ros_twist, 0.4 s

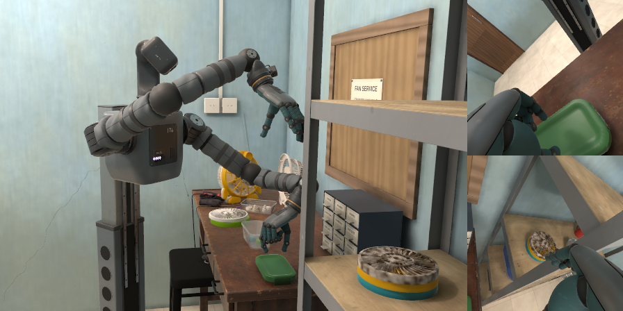R 514 41 1200, 0 0 -100, 100 0 0, 96, tips 15 -12 123, 21 106 124, 4 106 125, -13 107 122, -28 104 102. L 432 164 827, 7 -7 -100, 68 73 0, 27, tips 15 -18 124, 15 -76 125, 6 -43 74, -10 -41 66, -22 -39 59. Camera 1054 -960 1328, -56 81 -16, 82 57 1

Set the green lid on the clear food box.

right_twist: {linear: {x: -0.002, y: 0.001, z: 0.001}, angular: {x: 0.00, y: 0.00, z: 0.00}}
right_gripper: {position: 0.096}
right_thumb: {thumb_x: 0.000, thumb_y: 0.000, thumb_z: 0.000}
right_index: {index_x: 0.000, index_y: 0.000, index_z: 0.000}
right_middle: {middle_x: 0.000, middle_y: 0.000, middle_z: 0.000}
right_ring: {ring_x: 0.000, ring_y: 0.000, ring_z: 0.000}
right_little: {little_x: 0.000, little_y: 0.000, little_z: 0.000}
left_twist: {linear: {x: 0.014, y: -0.013, z: -0.018}, angular: {x: 0.00, y: 0.01, z: -0.07}}
left_gripper: {position: 0.028}
left_thumb: {thumb_x: 0.000, thumb_y: 0.000, thumb_z: 0.000}
left_index: {index_x: 0.000, index_y: 0.000, index_z: 0.000}
left_middle: {middle_x: 0.000, middle_y: 0.000, middle_z: 0.000}
left_ring: {ring_x: 0.000, ring_y: 0.000, ring_z: 0.000}
left_little: {little_x: 0.000, little_y: 0.000, little_z: 0.000}
